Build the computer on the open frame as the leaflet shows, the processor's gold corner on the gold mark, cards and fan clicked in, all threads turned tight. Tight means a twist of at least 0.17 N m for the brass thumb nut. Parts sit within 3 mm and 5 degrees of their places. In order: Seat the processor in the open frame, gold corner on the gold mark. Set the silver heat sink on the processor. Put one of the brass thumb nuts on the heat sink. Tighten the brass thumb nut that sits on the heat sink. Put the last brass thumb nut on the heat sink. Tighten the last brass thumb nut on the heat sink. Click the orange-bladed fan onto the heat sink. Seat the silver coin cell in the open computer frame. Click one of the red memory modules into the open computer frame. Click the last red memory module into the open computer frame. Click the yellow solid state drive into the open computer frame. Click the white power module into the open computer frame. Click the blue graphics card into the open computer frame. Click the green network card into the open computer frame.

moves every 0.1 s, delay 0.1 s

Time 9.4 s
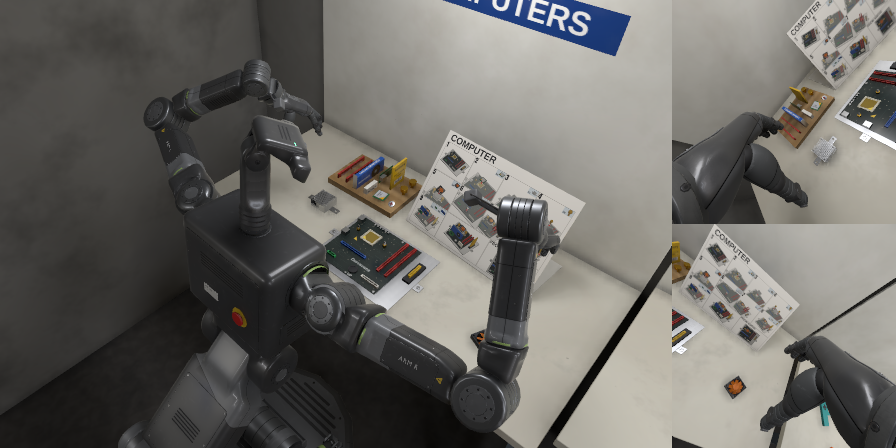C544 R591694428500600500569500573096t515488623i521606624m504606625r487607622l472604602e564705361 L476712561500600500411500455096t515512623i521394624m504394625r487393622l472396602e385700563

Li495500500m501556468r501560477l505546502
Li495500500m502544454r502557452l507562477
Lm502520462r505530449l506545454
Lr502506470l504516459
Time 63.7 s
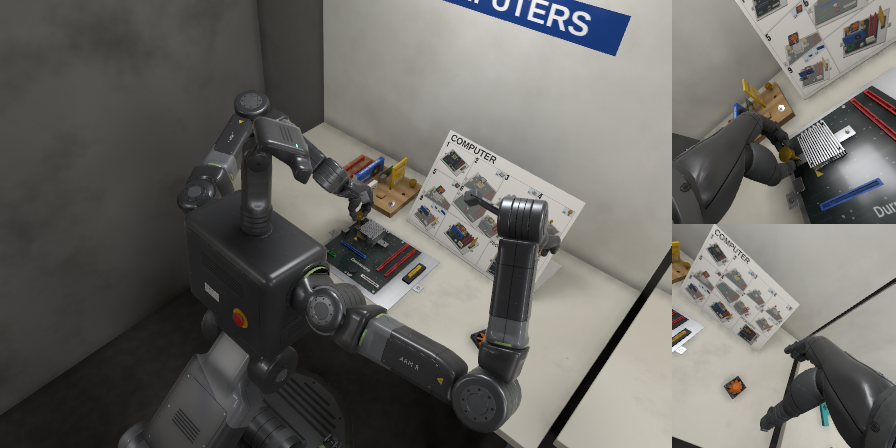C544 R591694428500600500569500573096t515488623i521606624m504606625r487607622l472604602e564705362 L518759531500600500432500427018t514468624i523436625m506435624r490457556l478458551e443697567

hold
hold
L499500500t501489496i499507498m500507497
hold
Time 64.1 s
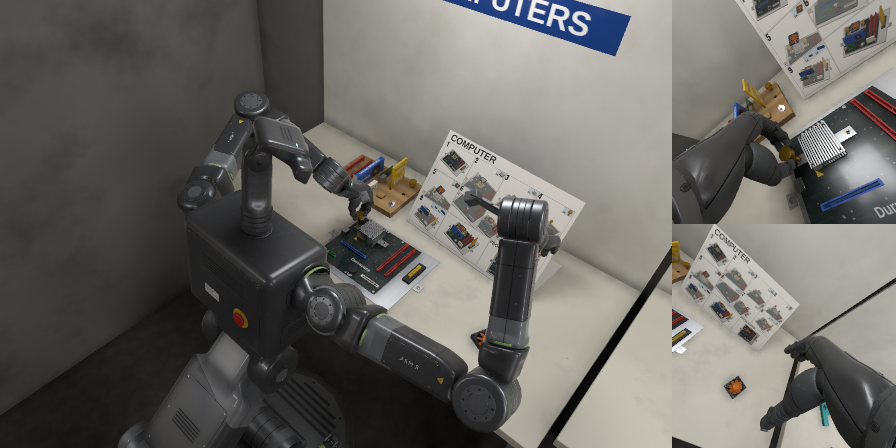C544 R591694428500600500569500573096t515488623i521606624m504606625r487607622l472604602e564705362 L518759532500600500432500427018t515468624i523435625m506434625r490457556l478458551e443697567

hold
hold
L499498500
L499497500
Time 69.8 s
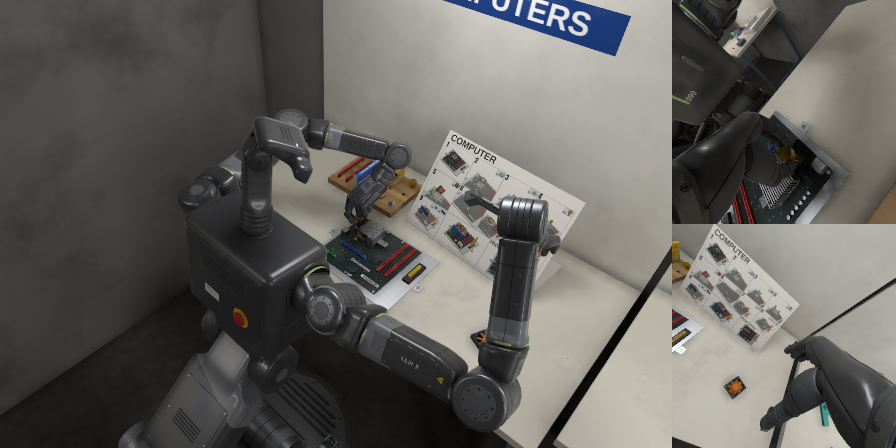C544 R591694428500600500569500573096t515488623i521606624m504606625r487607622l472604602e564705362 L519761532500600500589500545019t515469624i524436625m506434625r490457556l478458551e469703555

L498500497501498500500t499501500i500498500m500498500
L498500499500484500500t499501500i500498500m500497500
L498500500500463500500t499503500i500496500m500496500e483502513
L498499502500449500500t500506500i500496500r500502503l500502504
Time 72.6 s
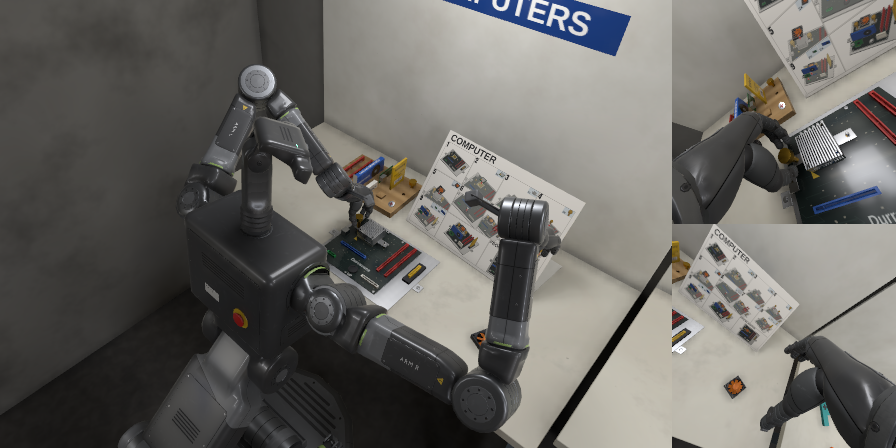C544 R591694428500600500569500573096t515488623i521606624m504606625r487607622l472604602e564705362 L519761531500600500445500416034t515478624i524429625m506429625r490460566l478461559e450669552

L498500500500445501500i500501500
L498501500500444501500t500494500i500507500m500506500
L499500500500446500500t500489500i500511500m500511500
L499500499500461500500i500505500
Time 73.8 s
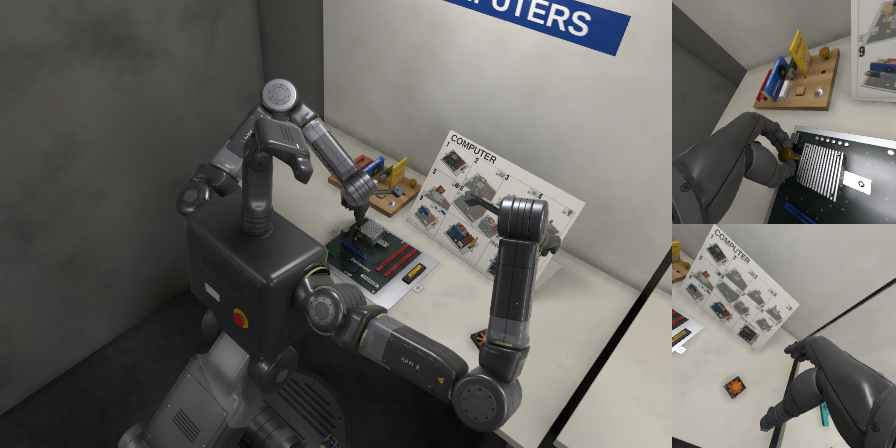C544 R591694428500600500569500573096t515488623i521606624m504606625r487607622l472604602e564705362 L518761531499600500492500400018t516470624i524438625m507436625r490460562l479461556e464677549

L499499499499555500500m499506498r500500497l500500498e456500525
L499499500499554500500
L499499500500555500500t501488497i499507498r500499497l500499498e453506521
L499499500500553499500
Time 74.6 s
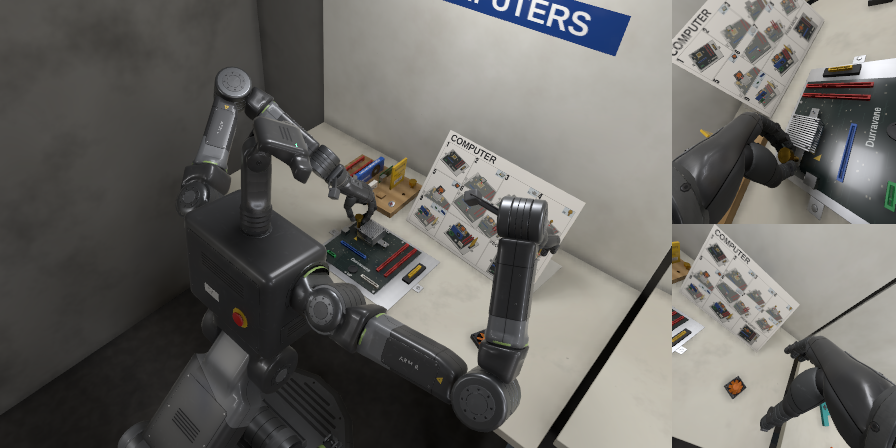C544 R591694428500600500569500573096t515488623i521606624m504606625r487607622l472604602e564705362 L518761531499600500400499495017t515470624i524439625m506437625r490459557l478459552e432677562

L500499500500528499500t500490497i499504498m501504498r500498499e492514508
L500499500500529499500e490537517
L500499500499531500500t501488497i499504499e491554522
L500499500499534500500t501486496e497559518
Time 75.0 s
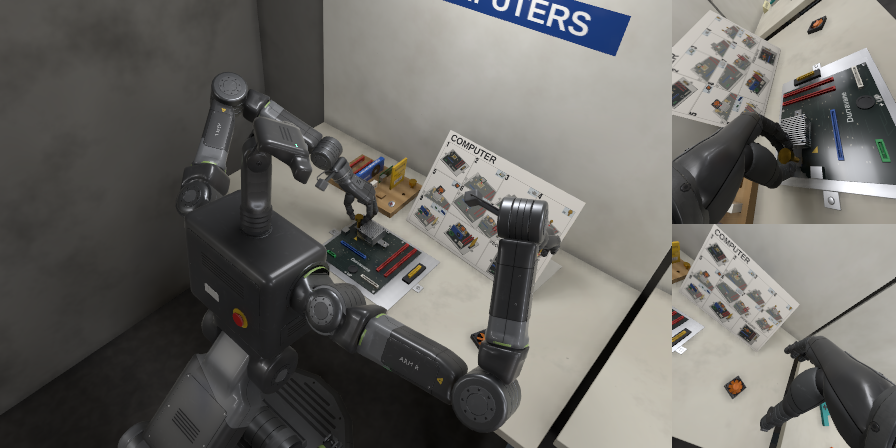C544 R591694428500600500569500573096t515488623i521606624m504606625r487607622l472604602e564705362 L518761531500600501406499535018t515471624i524439625m506438625r490457556l478458551e429683565

L500498500499537500500t500485496e505556512
L500499500500543500500e516551506
L500499500500550500500t499486496
L500499499500555500500t499487496i499506498
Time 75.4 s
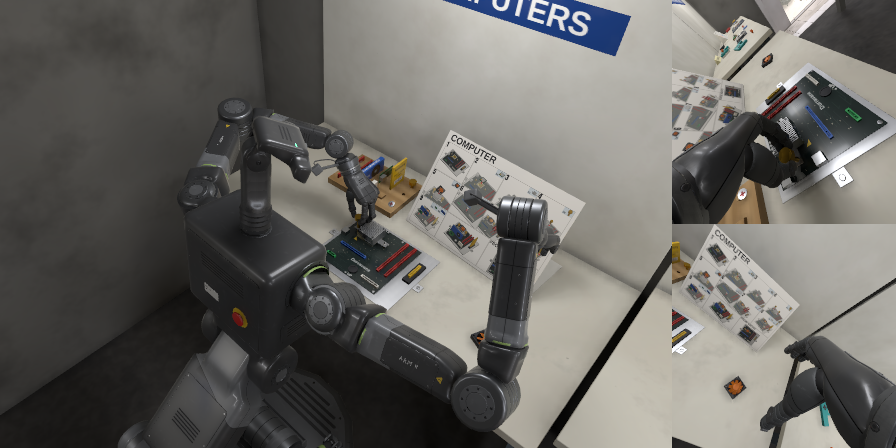C544 R591694428500600500569500573096t515488623i521606624m504606625r487607622l472604602e564705362 L518761531499600501438499579018t516471624i524439625m507437625r490457556l478458551e430705571

L501499499499557500500
L501499499499557500500e551506484
L500499498500557500500e550496481
L500499498501556500500
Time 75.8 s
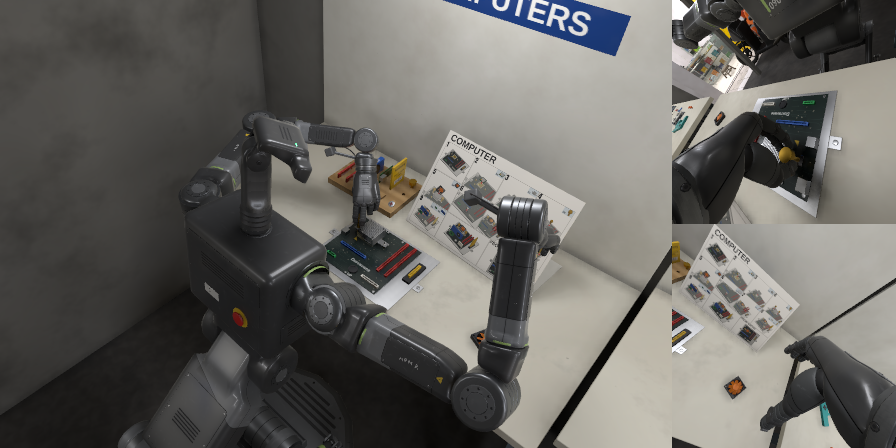C544 R591694429500600500569500573096t515488623i521606624m504606625r487607622l472604602e564705362 L518761532500600500512500599017t517470624i525438625m507437625r490457556l478458551e447712567

L500499498501556501500e546495476
L500498498500556501500t497487496e542484474
L500498498500553501500e534476475
L500498498501535501500e522480482
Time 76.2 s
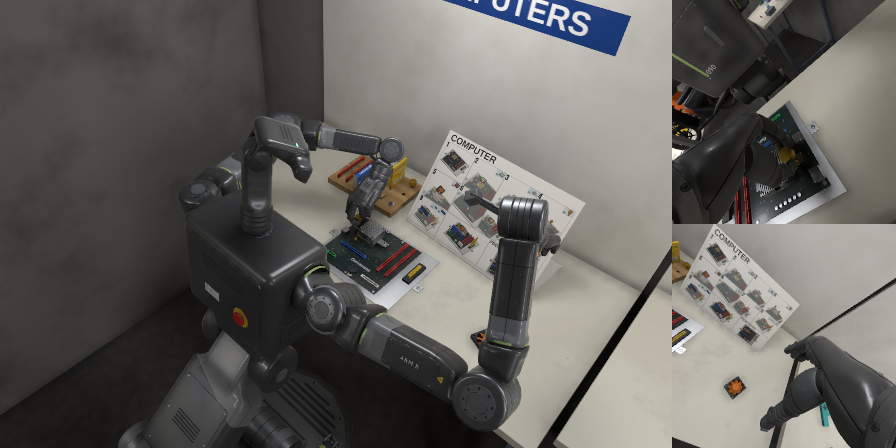C544 R591694429500600500569500573096t515488623i521606624m504606625r487607622l472604602e564705362 L518761532500600499578500562017t517470624i525438625m507437625r490457556l478458551e464709559

hold
Lt496488497
L499498498500501500500
hold
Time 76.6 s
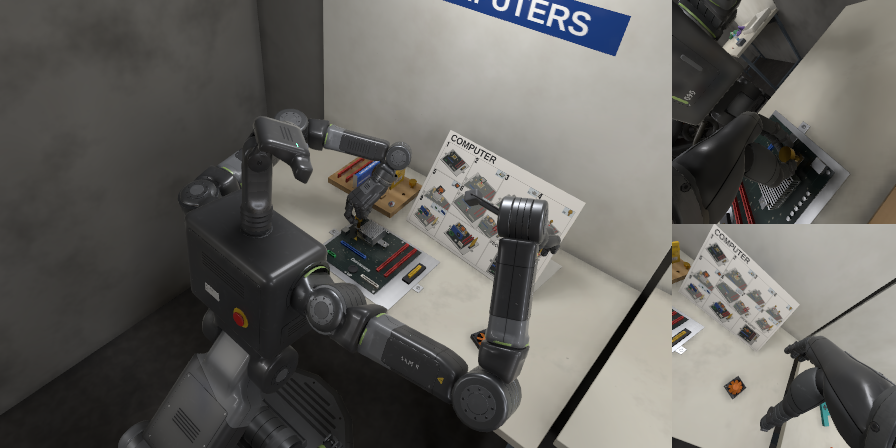C544 R591694428500600500569500573096t515488623i521606624m504606625r487607622l472604602e564705362 L518761532500600500589500545017t517469624i525437626m507436625r490457556l478458551e469704555

hold
L499499499500500500500
hold
hold
L499499499
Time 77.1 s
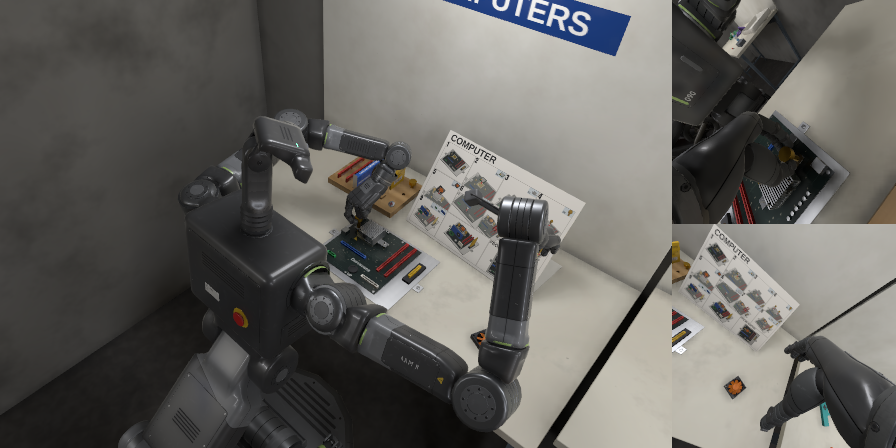C544 R591694428500600500569500573096t515488623i521606624m504606625r487607622l472604602e564705362 L518761532500600499589500545017t516469624i525437626m507436625r490457556l478458551e469704555

Lt498493498i499505499m500504499
L499499497501500500500t500499500i500501500m500501500
Lt500501500i500499500m500499500
L499499497501499500500t500501500i500499500m500498500
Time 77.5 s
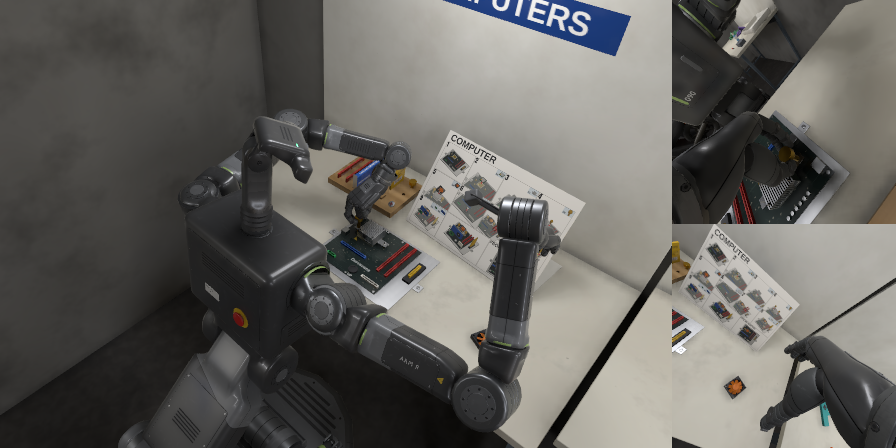C544 R591694428500600500569500573096t515488623i521606624m504606625r487607622l472604602e564705362 L518761532500600499589500545018t516470624i525437626m507435625r490457556l478458551e469704555

L499499498501491501500t499502500i500498500m500498500
L498499499501472500500t499502500i500498500m500497500e489501509
L498499501500454500500t499506500i499493499m500495500r500502502l500501502
L497498502500446500500r500501504l501502503e466500522
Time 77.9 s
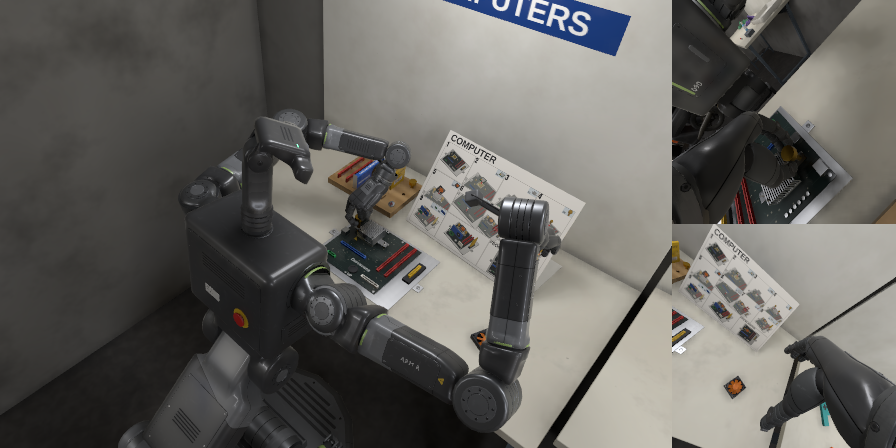C544 R592695428500600500569500573096t515488623i521606624m504606625r487607622l472604602e564705362 L519761531500600501580500560024t516472624i525434626m507433625r490457556l478458551e467704556

L498499501500444500500t499504500i499496500r500503504l501502505
L498498500500444500500r500501506l500501503e455495521
L498499499500444500500r500500504
L498498500500445499500r500500504l500500502e454487514
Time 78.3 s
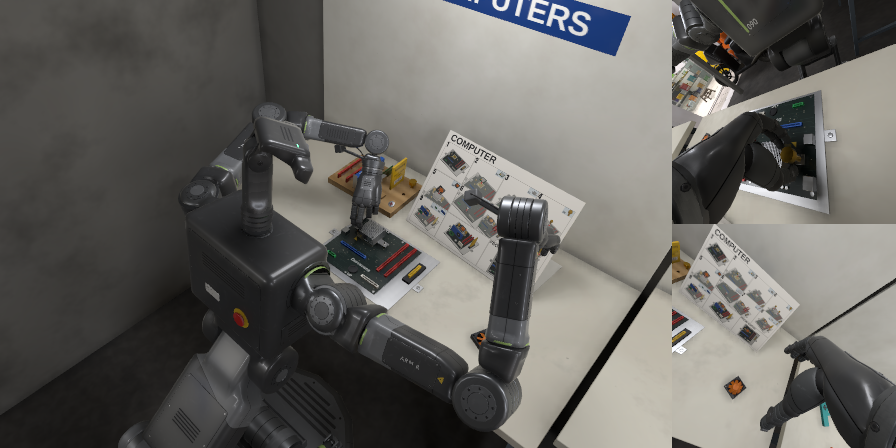C544 R591694428500600500569500573096t515488623i521606624m504606625r487607622l472604602e564705362 L519761531499600501516499599034t515477624i524428626m507429625r490460561l478461556e451704565

L499499500500445499500
L499499501500446499500r500500502
L498499500500449499500l501500502e470469499
L498498499500457499500r500500501
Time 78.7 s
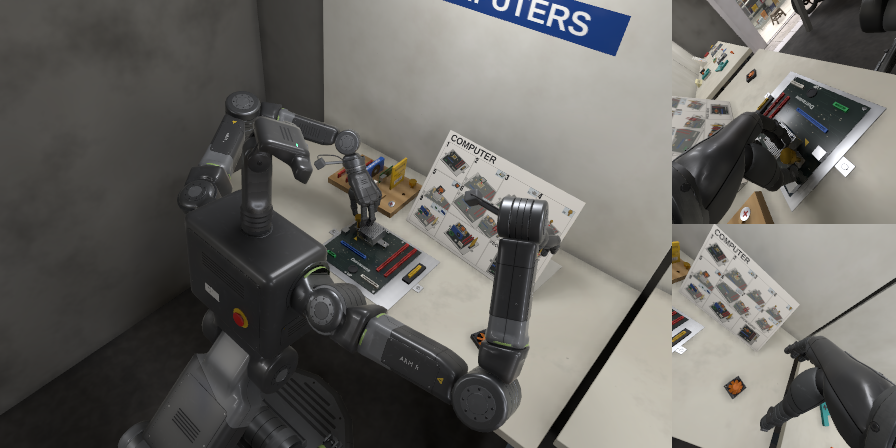C544 R591694428500600500569500573096t515488623i521606624m504606625r487607622l472604602e564705362 L519761531499600501442499581034t515478624i524428626m507429625r490460565l478461557e434698569

L499497499500462499500
L499499498500466500500e507446477
L499499500500471500500e515440469
L499499500500477500500
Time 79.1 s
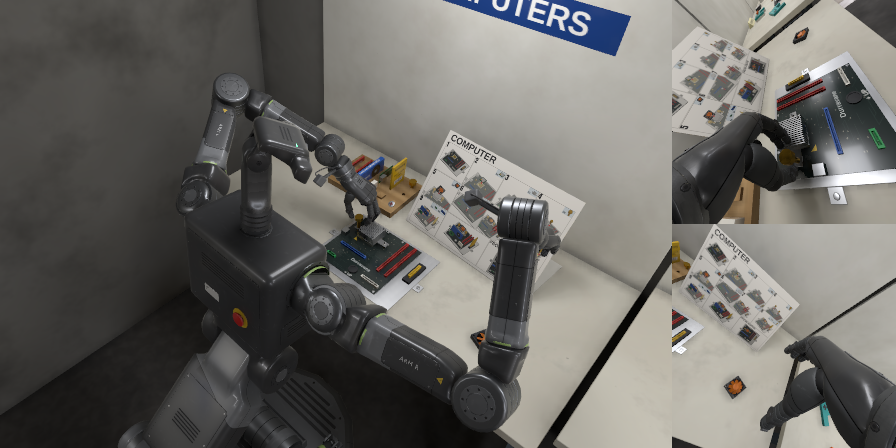C544 R591694428500600500569500573096t515488623i521606624m504606625r487607622l472604602e564705362 L519761531499600501407499538034t515478624i524428626m507429625r490460566l479461559e430680564

L498499500500480500500e516463472
L498499500500482500500e507486488
L499499501499481500500
L500500501499478500500e496521516
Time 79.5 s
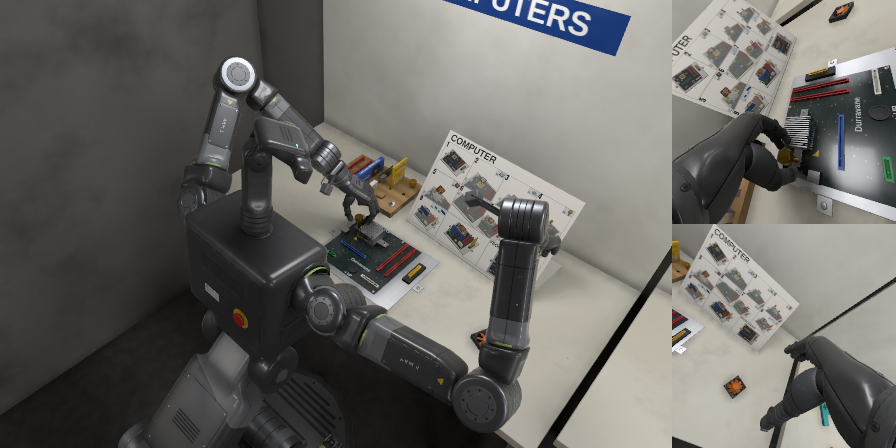C544 R591695428500600500569500573096t515488623i521606624m504606625r487607622l472604602e564705362 L518761531499600501400499509034t515478624i524428626m507429625r490460566l479461559e436664554

L500500501500468500500e499532522
L499499501501458499500
L500498500501450499500
L500498499501447500500e543495483
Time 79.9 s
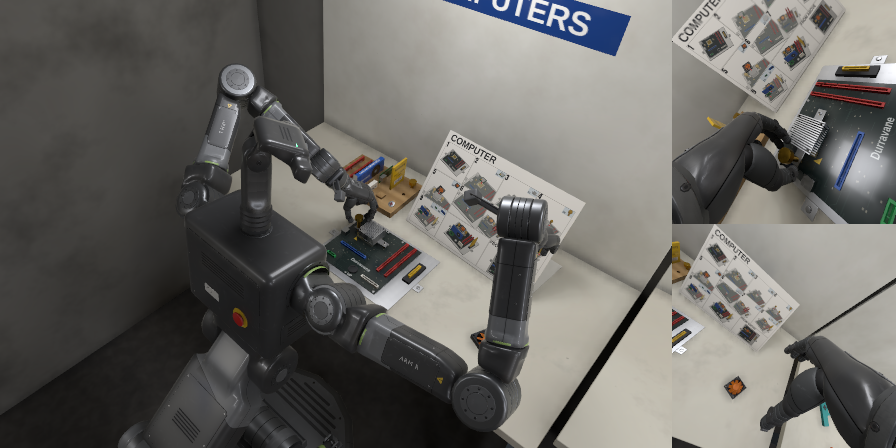C544 R591694429500600500569500573096t515488623i521606624m504606625r487607622l472604602e564705362 L518761531499600500406499467034t515478624i524428626m507429625r490460566l479461559e436674560

L500499499500445500500
L499499501501445500500e547495474
L498500501500445500500e544509480
L498500500500444501500t500498500i500503500m499502500
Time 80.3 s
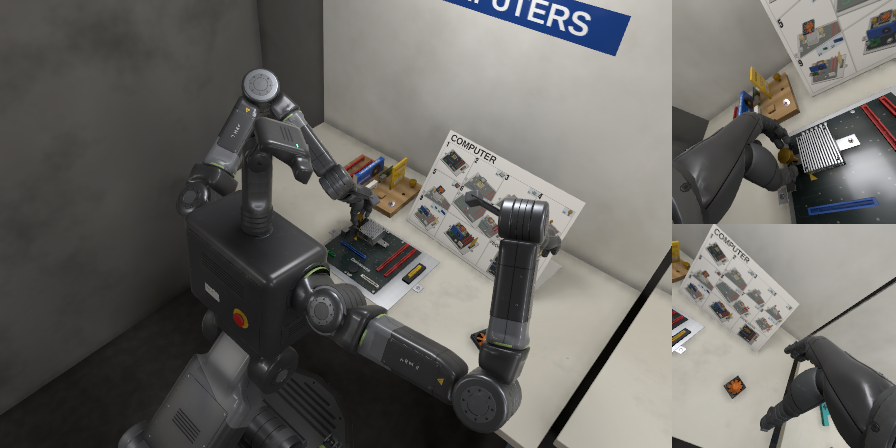C544 R591695428500600500569500573096t515488623i521606624m504606625r487607622l472604602e564705362 L519761531500600500455500411034t515478624i524428626m507429625r490460566l479461559e454673552

L498501500500444501500t500493500i500509500m499507500
L499499500501446501500t500491500i500507500m500508500
L499499499500463500500t500495499i499503499m500502499r500500499
Lt501491497i499504498m500504498r500500497l500500498
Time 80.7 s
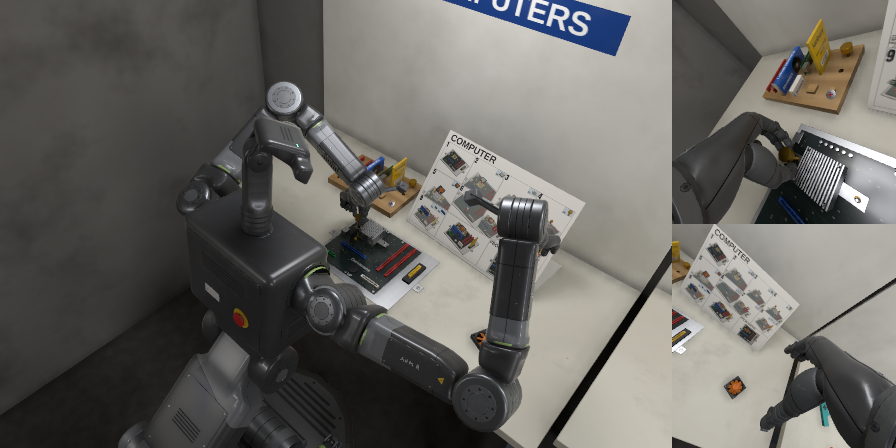C544 R591694428500600500569500573096t515488623i521606624m504606625r487607622l472604602e564705362 L519761531500600501531501405022t515472624i524435626m506434626r490460566l479461559e468679546

L498499500t501488496i499507498m500507497
L498499500500503500500t500493498i499505499m500505498r500500497l501500497
L498499500500519500500t500494499m500504499r500500497
L498499500500539500500t500493498m500505499r500500497l501499498e483491509
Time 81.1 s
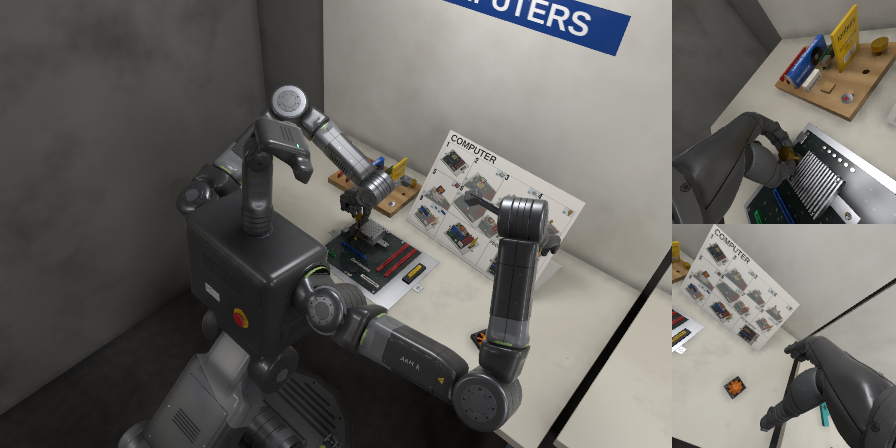C544 R591694428500600500569500573096t515488623i521606624m504606625r487607622l472604602e564705362 L519761531500600500543500410018t516468623i524436625m507435625r490460563l479461557e470680546

L498499500500552500500t500494499m500504499r500500497l500500498
L499499500500554500500t500493498r500500497l500500498e467491519
L499499500500555500500t500491498i500505499m500505498l500500498
L499499500500555500500t500492498i500504499m500504499r500499498l500499498e456500524
